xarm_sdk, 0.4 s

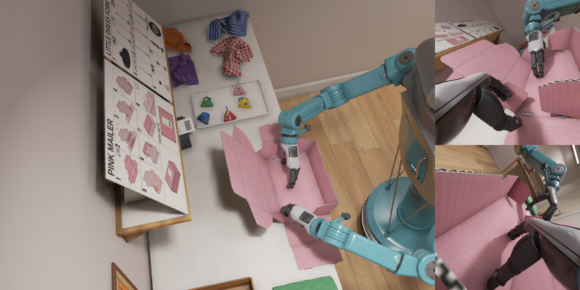R 616 -30 794, 27 4 -96, -5 100 2, 96, tips 12 -10 123, 19 102 125, 4 101 126. L 634 180 841, 15 -32 -94, -65 68 -34, 49, tips 15 -14 125, 21 -77 125, 4 -79 125. Base. Camera 821 822 2213, 3 -59 -80, -98 12 -12
right.set_servo_cartesian([615.5, -30.5, 794.1, 178.5, 15.8, -177.8])
right.set_gripper_position(850)
right.move_thumb(12.4, -10.4, 123.4)
right.move_index(19.3, 102.0, 125.4)
right.move_middle(4.2, 100.5, 125.6)
left.set_servo_cartesian([634.3, 180.1, 840.7, -160.2, -6.4, -138.2])
left.set_gripper_position(434)
left.move_thumb(14.9, -13.9, 124.6)
left.move_index(21.3, -77.2, 125.2)
left.move_middle(3.8, -78.7, 125.0)
base.move(0.0, 0.0, 0.0)

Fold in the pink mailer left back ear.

right.set_servo_cartesian([616.4, -32.6, 777.3, 179.2, 15.1, -177.5])
right.set_gripper_position(717)
right.move_thumb(15.4, -1.4, 125.9)
right.move_index(21.3, 97.5, 126.4)
right.move_middle(4.2, 99.2, 125.6)
left.set_servo_cartesian([656.1, 158.6, 828.8, -160.1, 15.4, -156.3])
left.set_gripper_position(439)
left.move_thumb(14.8, -14.2, 123.8)
left.move_index(21.7, -78.4, 126.2)
left.move_middle(4.0, -79.2, 125.0)
base.move(0.1, 0.1, 0.0)
